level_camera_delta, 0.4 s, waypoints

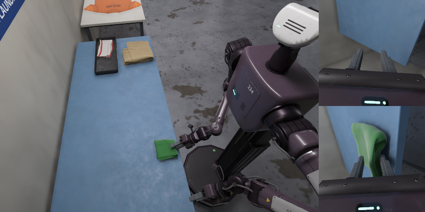R 94 1069 485, -81 57 -15, 56 82 10, 36. L 158 879 156, -70 71 -13, 69 71 13, 40. Base. Camera 1105, 0 80 60, 100 0 0

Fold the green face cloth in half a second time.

R540481507502501491500 L501500500 B500500500
